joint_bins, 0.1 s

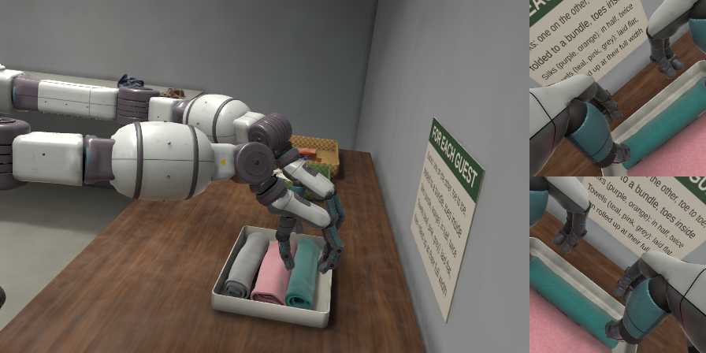R joints 129 20 -99 49 77 -48 29, 1099 -136 897, 11 -1 -99, 99 12 10, 48, tips 21 24 153, 30 93 155, 6 92 154. L joints 124 11 -82 41 67 -53 24, 1106 30 898, 11 -1 -99, -98 19 -11, 48, tips 21 -24 153, 30 -92 155, 6 -92 155. Torso joints 292. Base. Camera 1093 -1069 1402, -10 94 -33, 99 14 9

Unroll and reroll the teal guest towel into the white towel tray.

129 127 128 126 132 126 125 103 128 128 128 128 128 128 128 128 128 129 128 128 129 128 127 128 104 128 128 128 128 128 128 128 128 128 128 128 128 128
